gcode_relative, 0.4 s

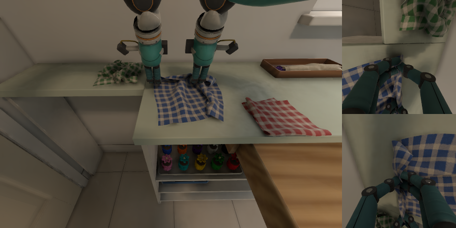R 592 -83 837, 43 0 -90, -90 1 -43, 0, tips 0 -6 143, 12 7 145, -12 7 145. L 590 52 834, 41 1 -91, 91 0 41, 0, tips 0 5 143, 12 -4 145, -12 -6 146. Base. Head 0 44. Camera 190 0 1045, 72 0 -69, 0 -100 0

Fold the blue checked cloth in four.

T1 G91 G1 X7.8 Y-0.7 Z5.9 A0.0 B0.0 C0.0 S19.3
T1 M100 (thumb) 0.0 -12.0 2.5
T1 M100 (index) 0.0 9.5 1.8
T1 M100 (middle) 0.0 10.2 2.5
T2 G91 G1 X7.8 Y0.2 Z4.6 A0.0 B0.0 C0.0 S16.7
T2 M100 (thumb) 0.0 11.0 3.1
T2 M100 (index) 0.0 -9.5 2.5
T2 M100 (middle) 0.0 -8.5 2.5
